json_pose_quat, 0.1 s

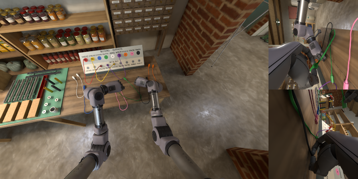R 675 -40 827, 73 12 -67, 0 99 16, 0, tips 15 37 109, 21 54 111, 5 44 74, -11 40 66, -27 38 59. L 563 112 945, 74 -13 -66, 6 99 -13, 4, tips 16 -31 109, 22 -55 109, 5 -45 63, -12 -43 56, -28 -41 50. Base. Head 0 63. Camera 223 0 1538, 46 0 -89, 0 -100 0
{"right": {"position": [0.675, -0.040, 0.827], "rotation": [0.399, 0.031, 0.913, 0.077], "gripper": 0.000, "thumb": [0.015, 0.037, 0.109], "index": [0.021, 0.054, 0.111], "middle": [0.005, 0.044, 0.074], "ring": [-0.011, 0.040, 0.066], "little": [-0.027, 0.038, 0.059]}, "left": {"position": [0.563, 0.112, 0.945], "rotation": [0.404, 0.000, 0.912, -0.073], "gripper": 0.004, "thumb": [0.016, -0.031, 0.109], "index": [0.022, -0.055, 0.109], "middle": [0.005, -0.045, 0.063], "ring": [-0.012, -0.043, 0.056], "little": [-0.028, -0.041, 0.050]}, "base": [0.000, 0.000, 0.000], "head": [-0.001, 1.098]}

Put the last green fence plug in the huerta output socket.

{"right": {"position": [0.668, -0.039, 0.848], "rotation": [0.398, 0.023, 0.914, 0.080], "thumb": [0.018, 0.052, 0.100], "index": [0.020, 0.040, 0.101], "middle": [0.005, 0.044, 0.071], "ring": [-0.011, 0.040, 0.063], "little": [-0.027, 0.038, 0.056]}, "left": {"position": [0.563, 0.111, 0.945], "gripper": 0.000, "thumb": [0.018, -0.041, 0.104], "index": [0.021, -0.047, 0.105], "ring": [-0.012, -0.043, 0.055], "little": [-0.028, -0.041, 0.051]}}
